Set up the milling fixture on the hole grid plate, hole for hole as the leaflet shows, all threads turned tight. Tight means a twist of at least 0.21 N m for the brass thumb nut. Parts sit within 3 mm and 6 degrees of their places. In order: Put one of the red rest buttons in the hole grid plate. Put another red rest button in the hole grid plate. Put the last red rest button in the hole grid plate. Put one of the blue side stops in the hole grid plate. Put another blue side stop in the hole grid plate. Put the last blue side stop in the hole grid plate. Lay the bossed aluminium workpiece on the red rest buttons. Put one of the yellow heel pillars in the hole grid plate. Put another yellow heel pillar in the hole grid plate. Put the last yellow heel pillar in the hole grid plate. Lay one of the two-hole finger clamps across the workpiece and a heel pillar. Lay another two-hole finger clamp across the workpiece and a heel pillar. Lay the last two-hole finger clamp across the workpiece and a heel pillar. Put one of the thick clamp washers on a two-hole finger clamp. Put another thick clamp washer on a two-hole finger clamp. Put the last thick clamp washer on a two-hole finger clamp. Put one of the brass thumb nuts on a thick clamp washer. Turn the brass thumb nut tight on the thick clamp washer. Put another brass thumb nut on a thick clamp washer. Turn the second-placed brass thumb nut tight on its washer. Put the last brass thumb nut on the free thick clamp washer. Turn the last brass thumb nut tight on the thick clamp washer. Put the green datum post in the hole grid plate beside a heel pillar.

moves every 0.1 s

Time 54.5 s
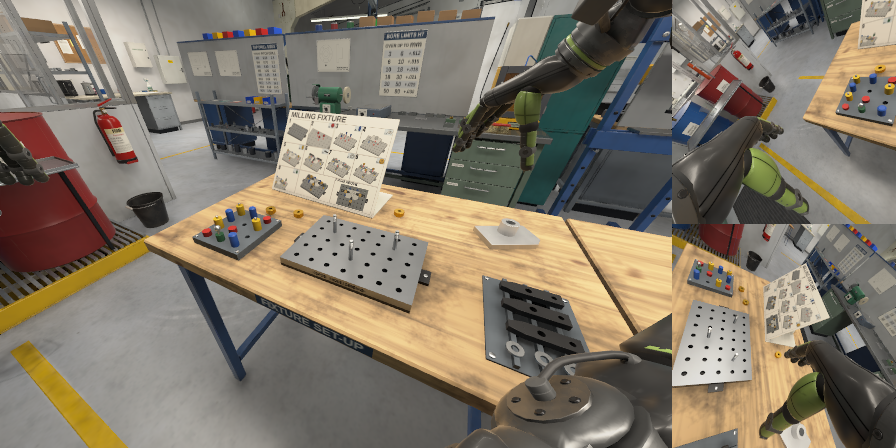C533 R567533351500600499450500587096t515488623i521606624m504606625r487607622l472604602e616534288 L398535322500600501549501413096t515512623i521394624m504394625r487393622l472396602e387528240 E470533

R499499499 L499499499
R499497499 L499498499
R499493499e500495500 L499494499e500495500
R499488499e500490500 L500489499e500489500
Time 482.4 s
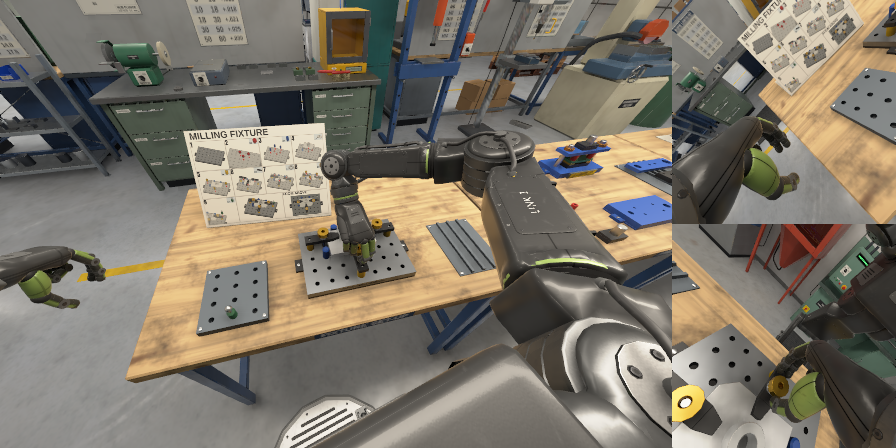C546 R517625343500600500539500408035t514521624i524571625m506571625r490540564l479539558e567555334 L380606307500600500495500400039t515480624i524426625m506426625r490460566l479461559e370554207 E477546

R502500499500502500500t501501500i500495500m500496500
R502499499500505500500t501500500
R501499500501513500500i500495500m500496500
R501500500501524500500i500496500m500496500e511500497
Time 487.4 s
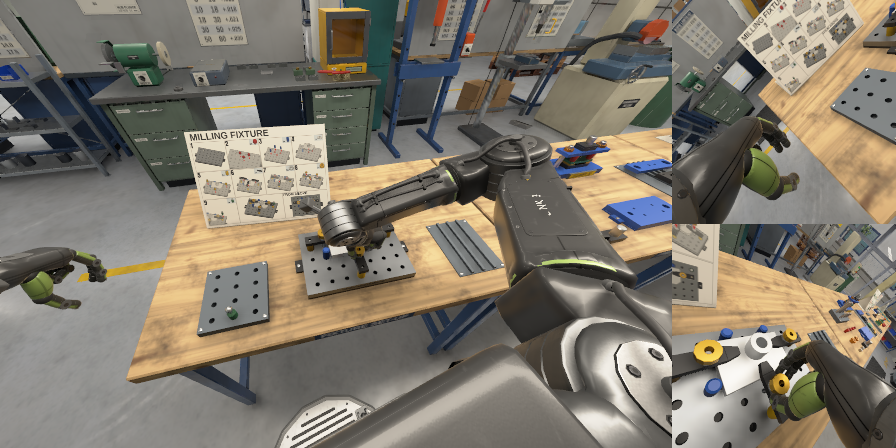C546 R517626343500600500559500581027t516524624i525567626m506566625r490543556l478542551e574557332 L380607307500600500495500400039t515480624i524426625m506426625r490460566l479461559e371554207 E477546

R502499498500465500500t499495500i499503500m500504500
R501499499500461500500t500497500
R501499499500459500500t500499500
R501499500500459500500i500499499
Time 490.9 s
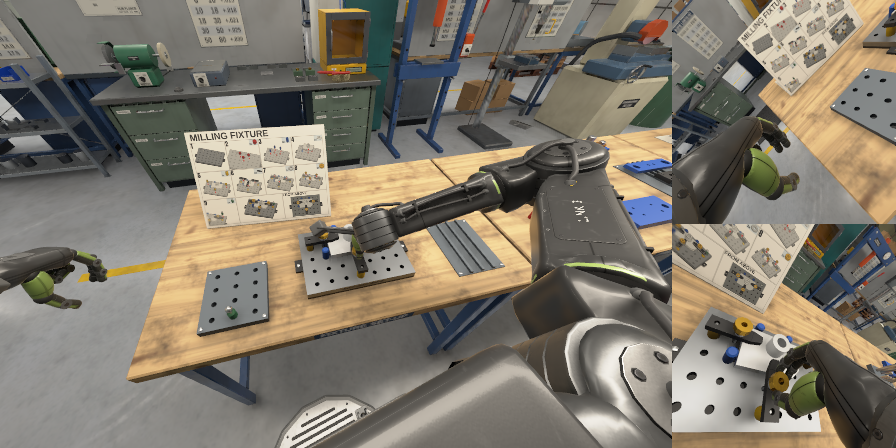C546 R517626343500600500511500599022t515530624i525568625m507566625r490543556l478542551e588555327 L380607307500600500495500400039t515480624i524426625m506426625r490460566l479461559e370554208 E477546

R500499500501509500500
R500499500501509500500
R500499501500510501500
R500499501500510501500
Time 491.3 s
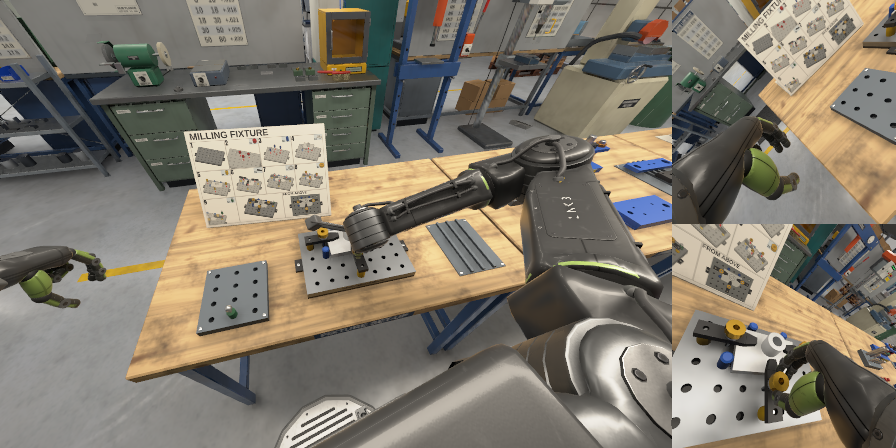C546 R517625343500600500525500597022t515530624i525568625m507566625r490543556l478542551e584555329 L380606308500600500495500400039t515480624i524426625m506426625r490460566l479461559e370554208 E477546

R501499501500509500500
R501499501500509500500
R501499501500509500500
R501499501500509500500
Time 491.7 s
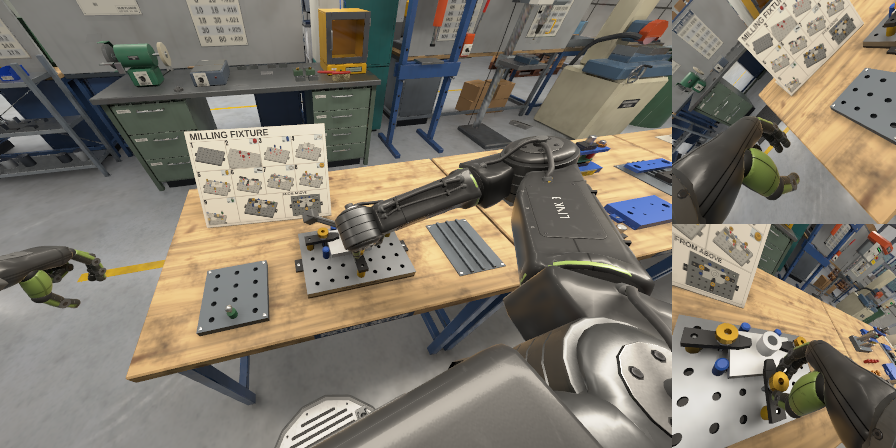C546 R517625343500600500538500593022t515530624i525568625m507566625r490543556l478542551e580556330 L380606308500600500495500400039t515480624i524426625m506426625r490460566l479461559e370554208 E477546

R501499501500510500500e491498504
R501499501501510500500
R501499501501509500500t507535484i496481494m499484493
R501499501500509501500
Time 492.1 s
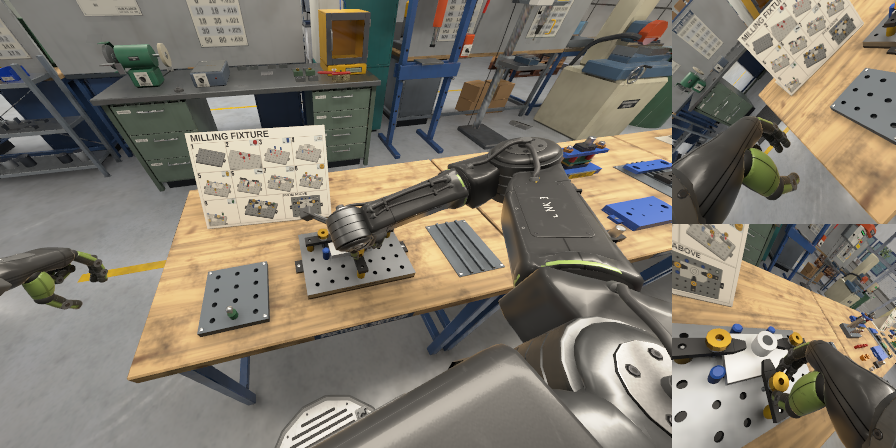C546 R517626343501600500550499586022t515530624i525568625m507566625r490543556l478542551e577557332 L380607308500600500495500400039t515480624i524426625m506426625r490460566l479461559e370554208 E477546

R501499501500509501500
R501499501500509500500
R501499501500510500500
R501499501500509500500
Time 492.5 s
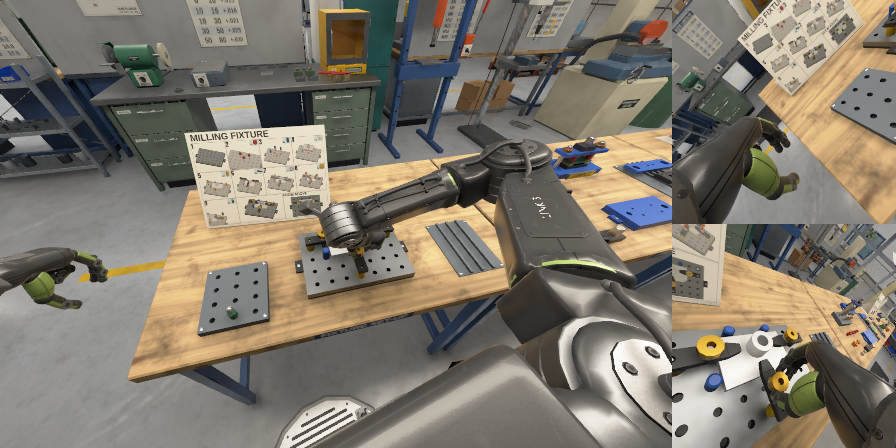C546 R517626343500600500562500578022t516530624i525568625m506565625r490543556l478542551e574558333 L380607307500600500495500400039t515480624i524426625m506426625r490460566l479461559e370554208 E477546

R502499501500505500500
R502499501501502500500
hold
hold
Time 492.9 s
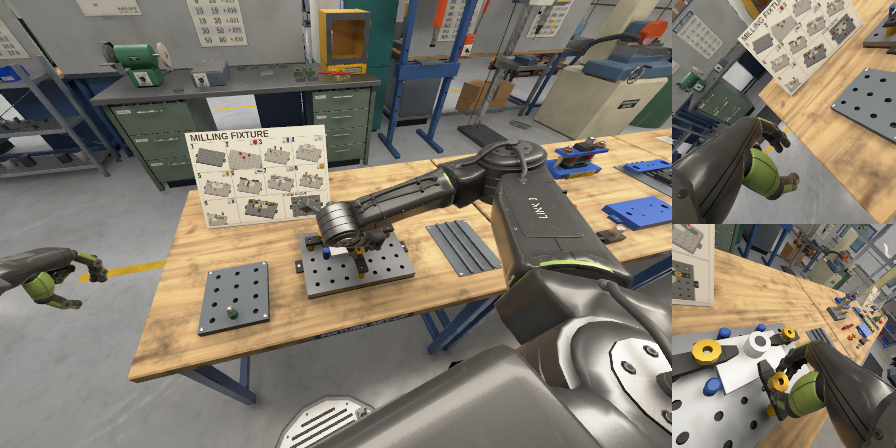C546 R517626343500600500566500575022t516530624i525568625m506565625r490543556l478542551e573559333 L380607307500600500495500400039t515480624i524426625m506426625r490460566l479461559e371554208 E477546

hold
hold
R501499500
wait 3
R501499499
hold
hold
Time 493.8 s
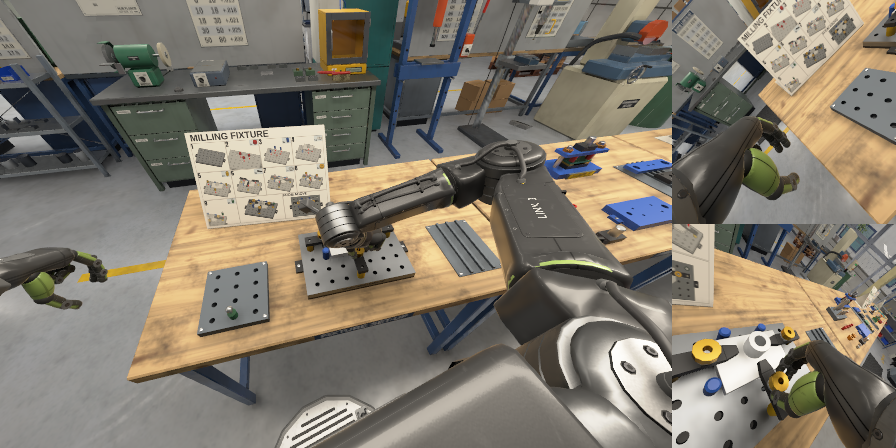C546 R517626343500600501566499575022t517530624i525569625m506565625r490543556l478542551e573559333 L380607307500600500495500400039t515480624i524426625m506426625r490460566l479461559e370554207 E477546

hold
R502499501500497500500t504530488i496483495m499487495
R502499502500493500500t501513496i498493498m500494498
R502499502500483500500t500499500i500501500m500501500
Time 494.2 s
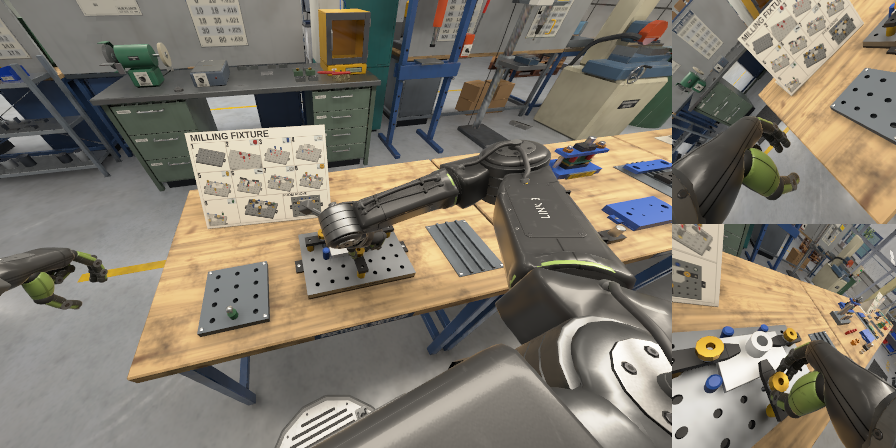C546 R517626343500600500559500581023t517529624i524569625m506565625r490543556l478542551e574558333 L380607307500600500495500400039t515480624i524426625m506426625r490460566l479461559e371554208 E477546

R502499501500473500500t500498500i501503500m501503500
R501499501500465500500t500497500i501505500m501505500
R501500500500461500500t499494500i500506500m501506500r500498504l501498503e533490485
R501499499500460500500t498494499i500501500m500504500r500499503l500499503
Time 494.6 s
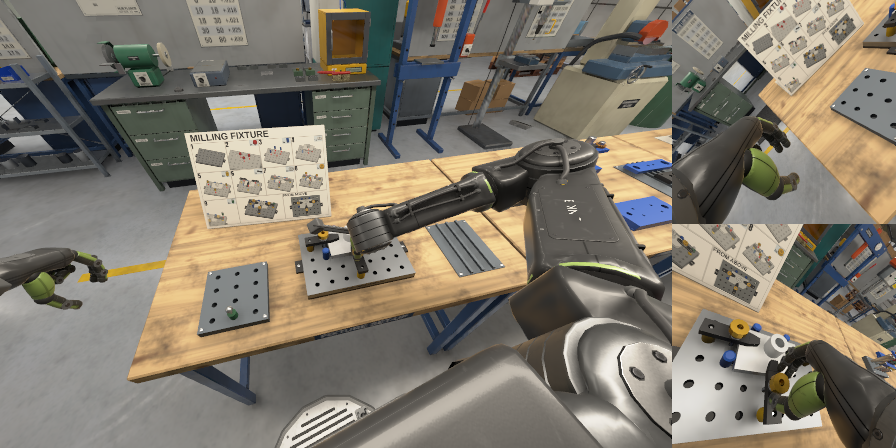C546 R517626343500600500509500600034t517523625i525575625m507571625r490542558l478541552e586556328 L380607307500600500495500400039t515480624i524426625m506426625r490460566l479461559e370554207 E477546

R501499499500459500500t498496500i499498500m500501500r500498507l501498506
R501499499500459500500t499500500r500499504l500499504
R501499499500462500500t499501500r500500504l500500503
R501499499500477500500r500500502l500500502
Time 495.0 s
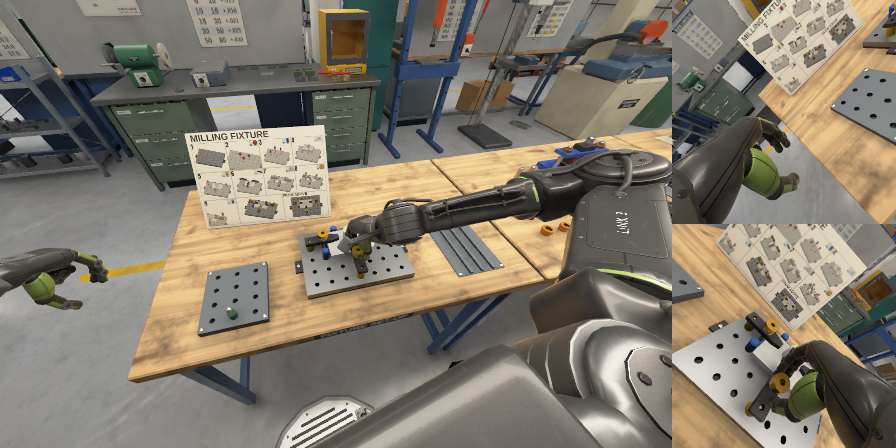C546 R517626343501600500454500589035t515522624i524572625m507571625r490541563l478540557e601555318 L380607307500600500495500400039t515480624i524426625m506426625r490460566l479461559e370554208 E477546

R501499500r500500502
R501500500500499501500r500500502
Rr500500502l501500501
R501499499r500499501
Rt500504500i500495500m500495500r500499501l501499501
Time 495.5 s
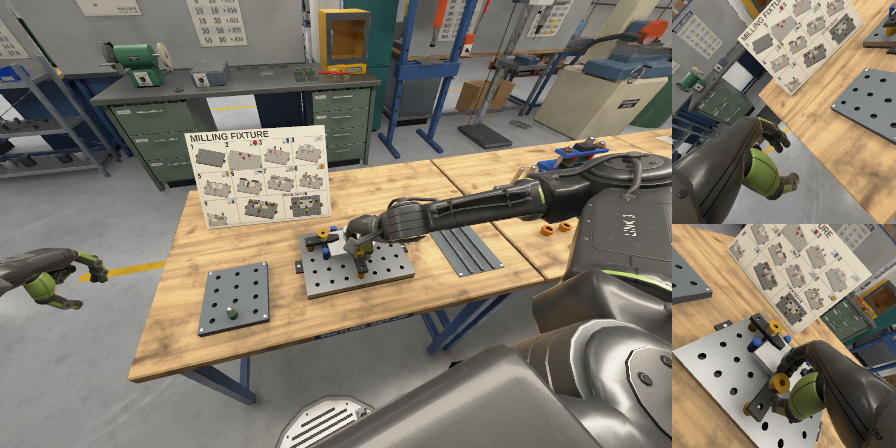C546 R517626343500600500451500587034t515522624i524572625m507571625r490541565l479540559e603555316 L380607307500600500495500400039t515480624i524426625m506426625r490460566l479461559e370554208 E477546

hold
Rt500504500i500495500m500495500
Rt500504500i500501500m500501500
Rt500499500i500499500m500499500
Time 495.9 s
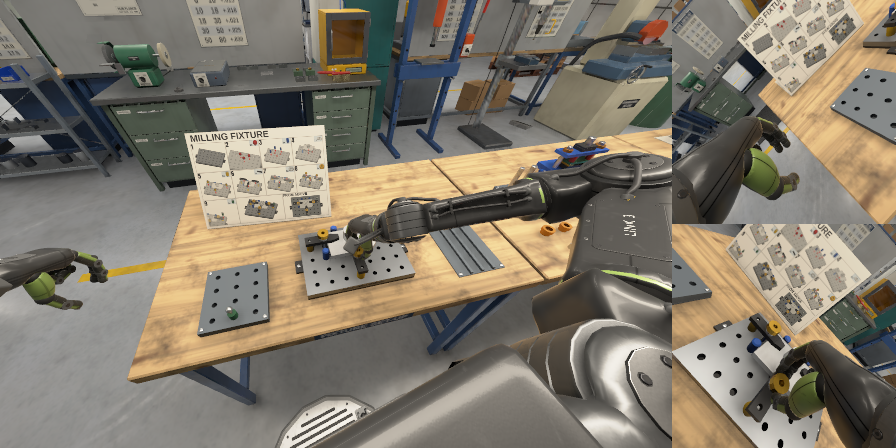C546 R517626344500600500452500588028t515526624i524569626m507568625r490540566l479539559e603555316 L380607307500600500495500400039t515480624i524426625m506426625r490460566l479461559e370554207 E477546

Rt501512497i499492498m499493498r500500499l500501499
Rt503525492i498485496m499486495r500500497l500500498
Rt504534486i497481494m499482492l501500497
R501499498500501500500r500500497l501500497
R501499498500504500500t504534486i497481494m499483493r500500497
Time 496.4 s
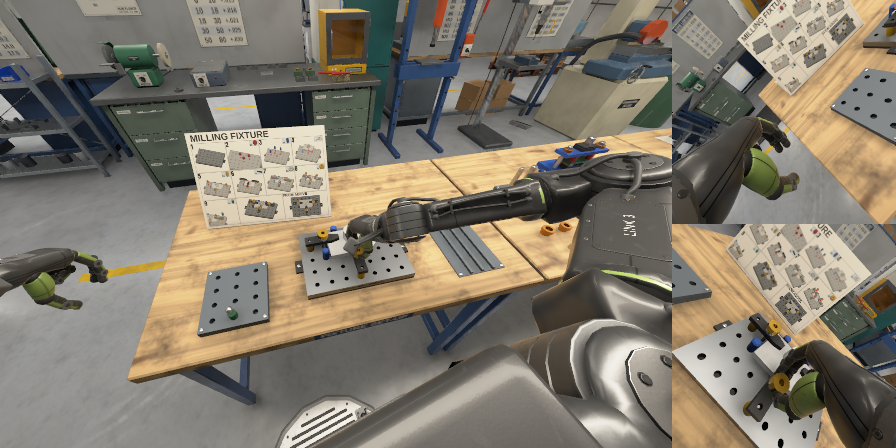C546 R517626343500600500452500588023t515529624i524567625m506566625r490540563l479539556e603555316 L380607307500600500495500400039t515480624i524426625m506426625r490460566l479461559e370554207 E477546

R500499499500507500500t504533486r500500497l500500498
R500499499500509500500i498480493r500500497l500500498
R501499499500509500500r500500497l500500498
R501499499500509500500t505526490i498484495m501486494l500501498e493497506
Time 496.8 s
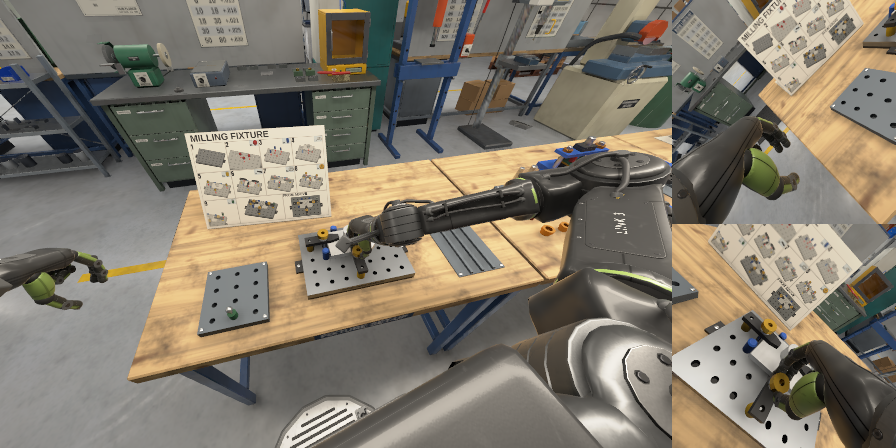C546 R517626343500600500463500593022t513529624i525567625m505565625r491540559l479539554e600555318 L380607307500600500495500400039t515480624i524426625m506426625r490460566l479461559e370554207 E477546

R500499499500509500500t504523493i497486496m501489496r500501497l500501498
R500499499500509500500t505523492
R501499499500509500500t505527490i497484495m500487495l500501499
R501499499500509500500t506530488i497482494m500485493r499501499l500501499
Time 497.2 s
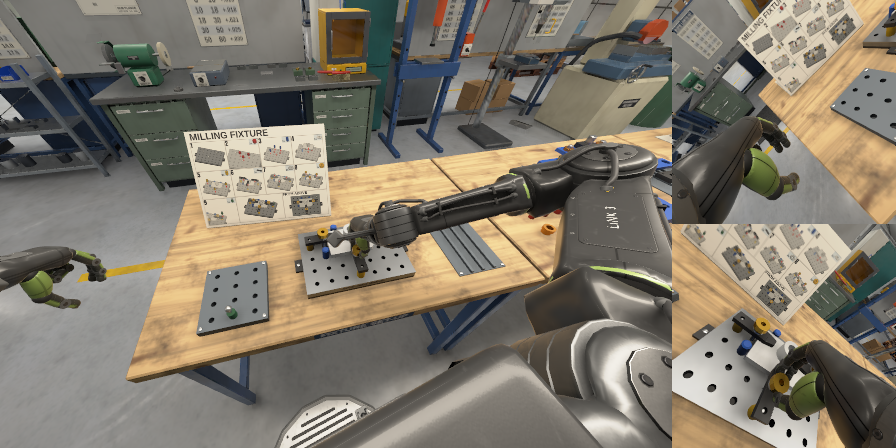C546 R517625343500600500476500597023t513529624i524567625m506566625r491541557l479540552e597554321 L380606307500600500495500400039t515480624i524426625m506426625r490460566l479461559e370554207 E477546

R501499499500509500500t506533486i497480493m499483492
R501499499500509500500r499502499l500501499
R501499499500509500500t507533486m499484493
R501499499500510500500
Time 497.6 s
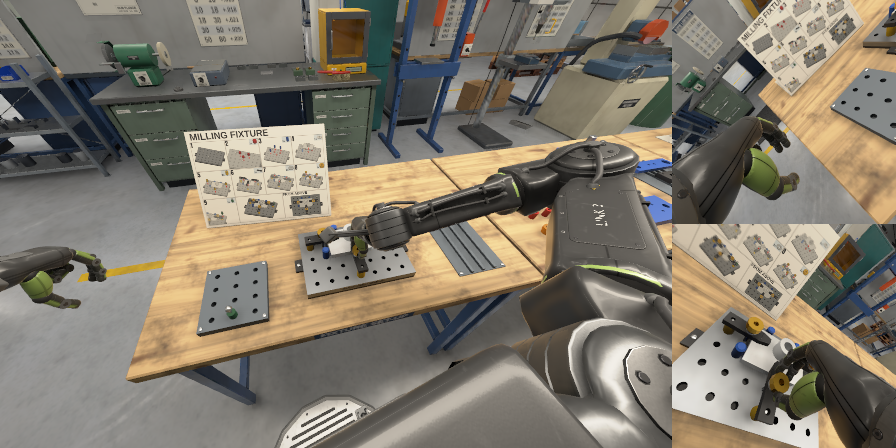C546 R517625343500600500490500599022t513529624i525567625m505565625r490543556l478542551e594554323 L380606307500600500495500400039t515480624i524426625m506426625r490460566l479461559e370554207 E477546

R501499499500510500500
R501499499500509500500
R501499499500509500500
R501499499500509500500
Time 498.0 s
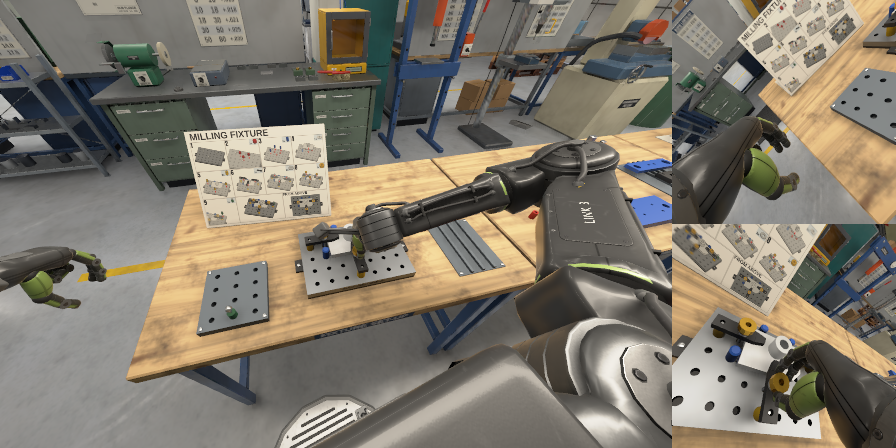C546 R517625343500600500504500600022t513529624i526567625m505565625r490543556l478542551e590555325 L380606307500600500495500400039t515480624i524426625m506426625r490460566l479461559e370554207 E477546

R501499500500509500500
R501499500500509500500e489499506
R501499499500510500500
R501499500500509500500
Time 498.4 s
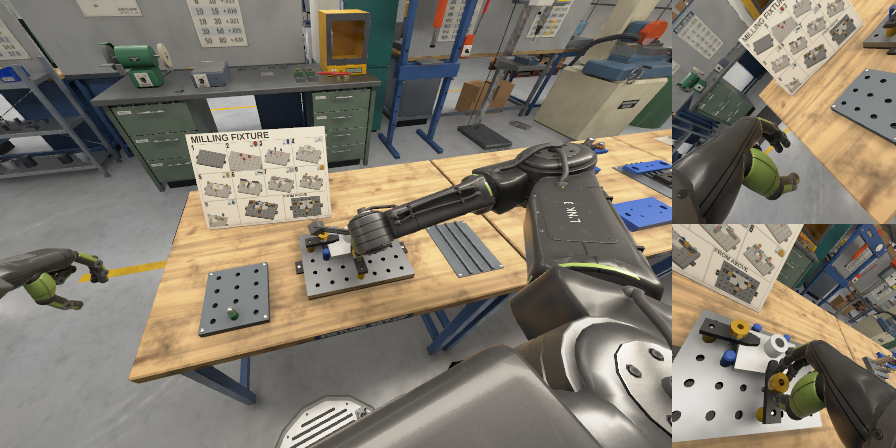C546 R517628343500600500518500598021t513529624i526566625m505565625r490543556l478542551e586557328 L380608308500600500495500400039t515480624i524426625m506426625r490460566l479461559e370554208 E477546

R501499499500509500500t509533486i495480493
R501499499500510500500
R502499500500510500500
R502499499500509500500
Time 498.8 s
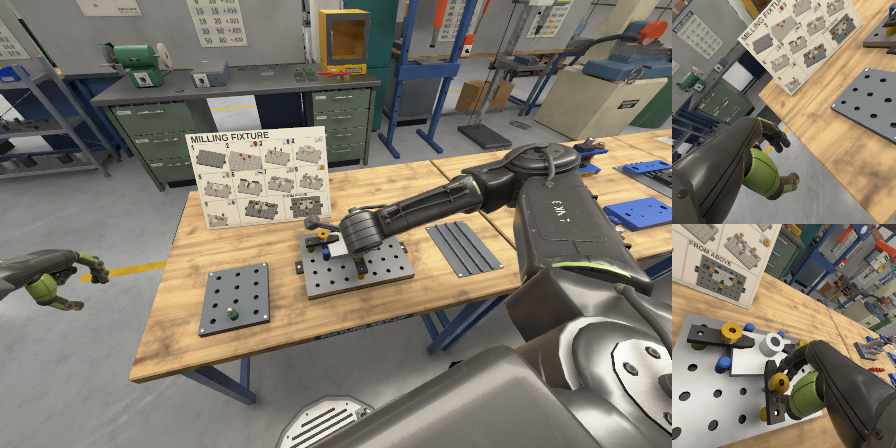C546 R517627343500600500531500595022t513529624i524567625m505564624r490543556l478542551e582558329 L380608307500600500495500400039t515480624i524426625m506426625r490460566l479461559e370554207 E477546

R502499499500509500500e491499504
R502499500500510500500
R502499499500509500500
R502499500500507500500
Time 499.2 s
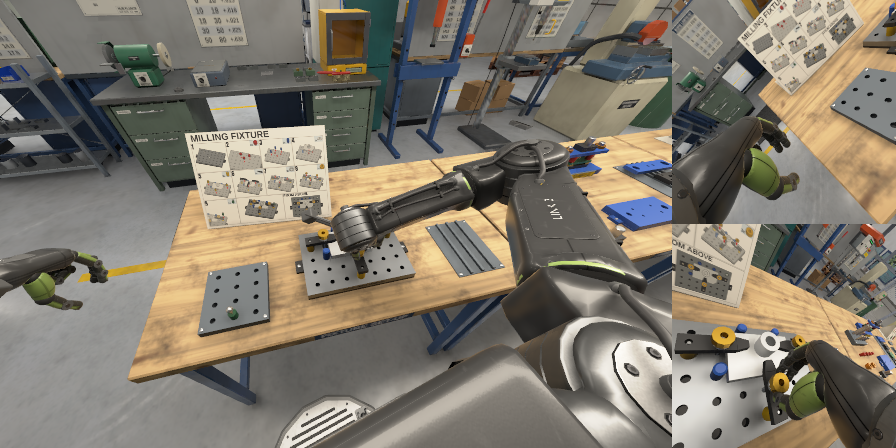C546 R517626343500600500544500590022t513529624i524567625m505564625r490543556l478542551e579557331 L380607307500600500495500400039t515480624i524426625m506426625r490460566l479461559e371554207 E477546

R502499500500505500500
R502499499500504500500t510534485m501486494
R502499499500503500500
R502499500500503500500
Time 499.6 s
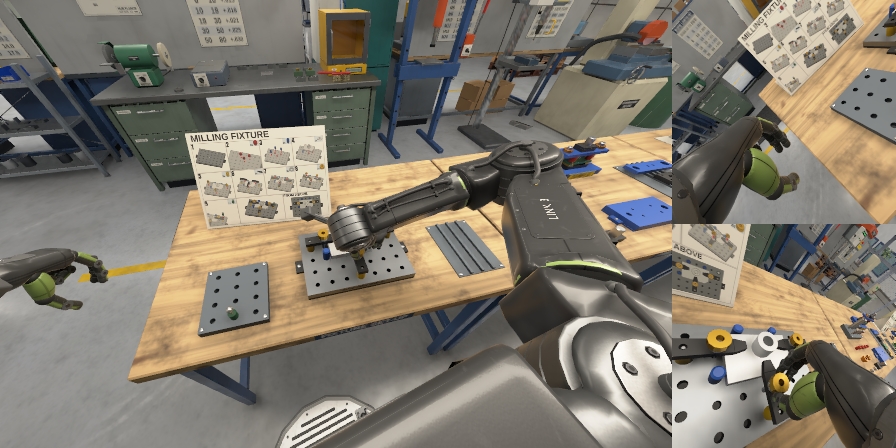C546 R517627343500600500549500587022t513529624i524567625m506565625r490543556l478542551e578558331 L380607307500600500495500400039t515480624i524426625m506426625r490460566l479461559e371554207 E477546

R501499500500504500500
R501499499500507500500
R501499500500508500500
R501499500500506500500
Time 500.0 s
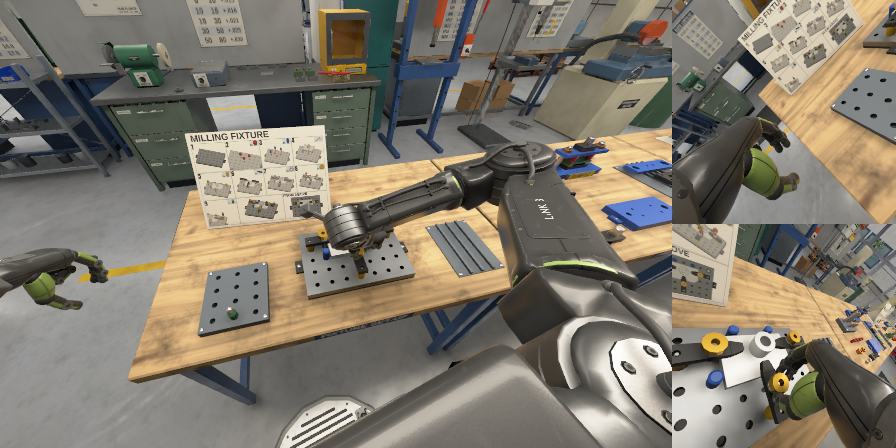C546 R517627343501600500556500583022t512529624i524566625m506565625r490543556l478542551e576559332 L380607307500600500495500400039t515480624i524426625m506426625r490460566l479461559e371554207 E477546

Rt512534485i497479492
hold
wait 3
R501499501
Rt513534485i495479492
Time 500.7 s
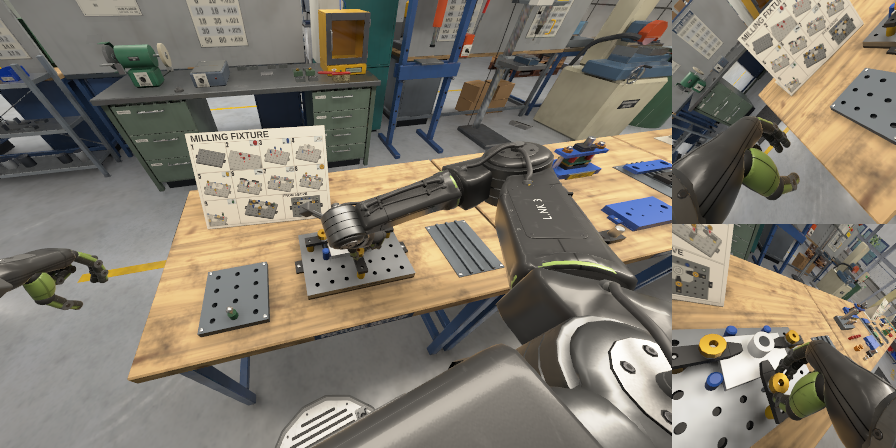C546 R517627343501600500557500582022t512528624i525566625m507565625r490543556l478542551e575559332 L380607307500600500495500400039t515480624i524426625m506426625r490460566l479461559e370554208 E477546

hold
hold
hold
R501499501500504501500
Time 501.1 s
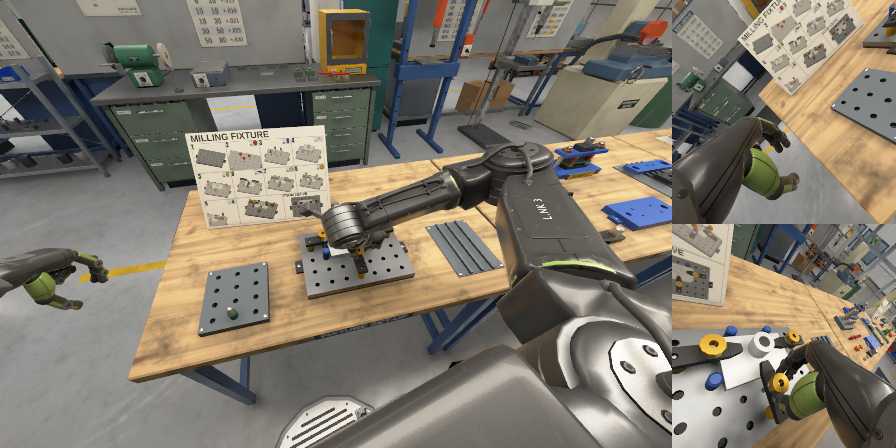C546 R517627344500600500557500582022t512528624i523566625m506564625r490543556l478542551e575559332 L380607307500600500495500400039t515480624i524426625m506426625r490460566l479461559e370554208 E477546

R501499500500508501500t514535484
R501499500500510500500
R501499500500510500500e492498503
R501499500500509500500
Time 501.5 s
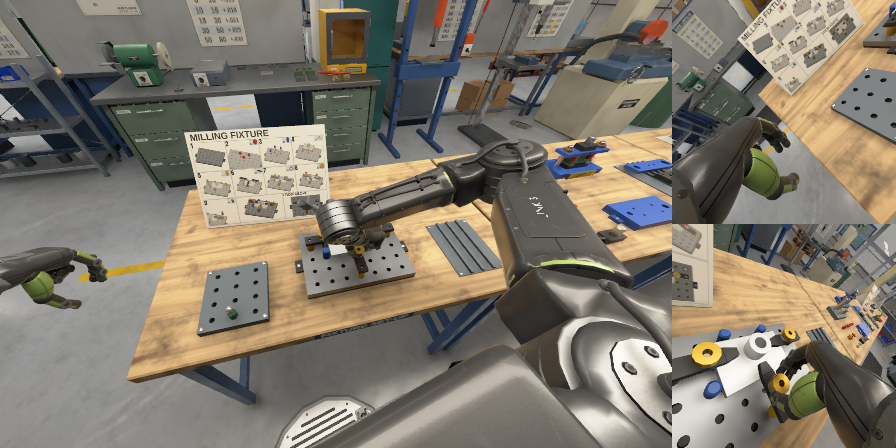C546 R517625344500600500567500574023t518528624i523566625m506565625r490543556l478542551e573557333 L380606307500600500495500400039t515480624i524426625m506426625r490460566l479461559e371553207 E477546

R502499500500509500500e492496502
R502499500500510500500t508535484i498480493
R502499499500510500500e492495503
R502499499500510500500
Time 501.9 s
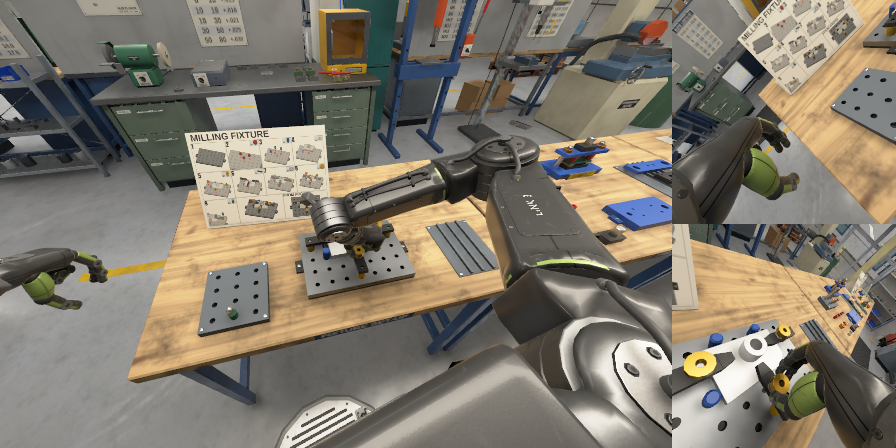C546 R517626344500600500576500564022t517527624i525565625m507565625r490543556l478542551e570557333 L380607307500600500495500400039t515480624i524426625m506426625r490460566l479461559e371554207 E477546

R502499500500509500500e492494502 Le500501501
R502499499500509500500
R502499499500509500500e493495501 Le500499501
R502499499500508500500
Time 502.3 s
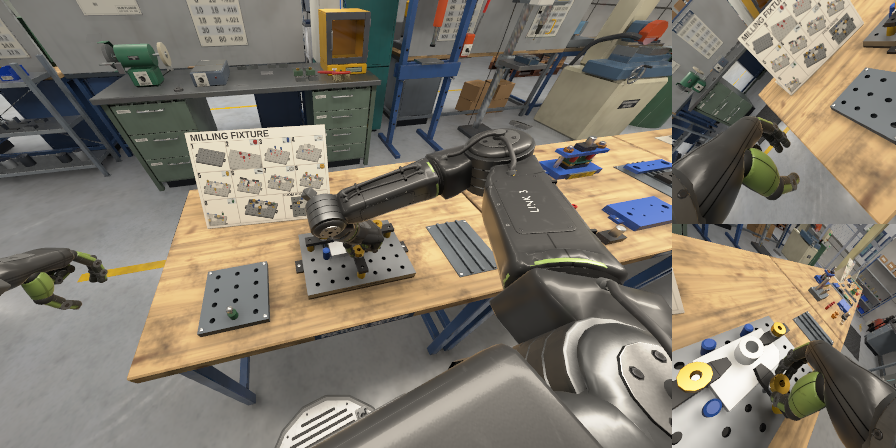C546 R517626344500600500584500555022t515527624i525565625m507566625r490543556l478542551e567554334 L380607307500600500495500400039t515480624i524426625m506426625r490460566l479461559e371554207 E477546

R502499499500505500500
R503499499500504500500e497496500
R503499499500504500500 Le499501502
R502499499500504500500
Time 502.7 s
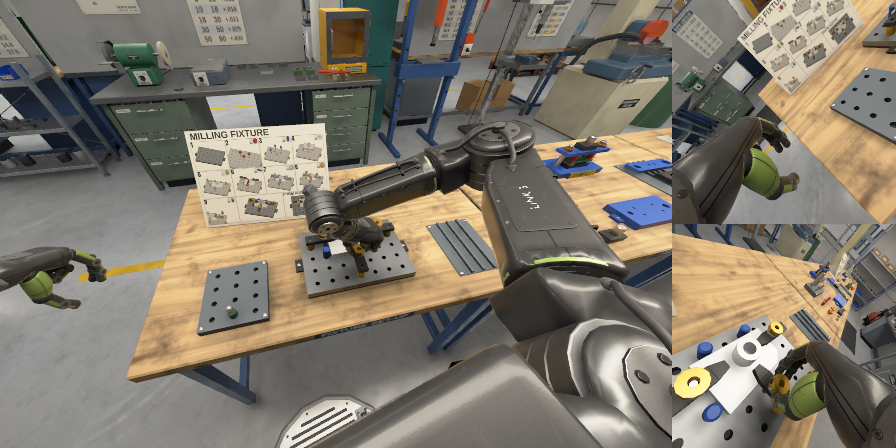C546 R517626344500600500586500551023t515527624i525565625m507566625r490543556l478542551e566553334 L381607307500600500495500400039t515480624i524426625m506426625r490460566l479461559e371555207 E477546

R502500499500504500500
hold
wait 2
Rt506519494i497490497m499492497
Rt500501500i500499500m500499500
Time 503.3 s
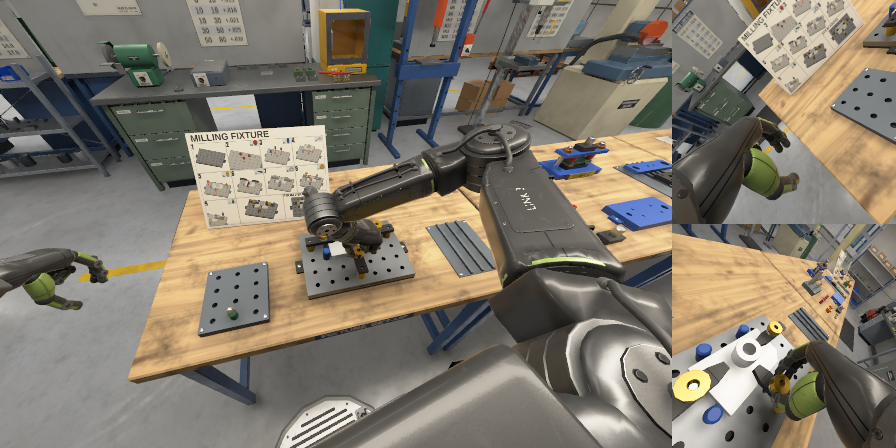C546 R517626344501600500587499549023t514527624i525564625m507566625r490543556l478542551e565553334 L381607307500600500495500400039t515480624i524426625m506426625r490460566l479461559e371555207 E477546

Rt500498500i500502500m500502500
Rt501496500i500504500m500504500
Rt502493500i500509500m500509500r500499502l500499501
Rt502493500i499509500m500506500r501497503l501497503
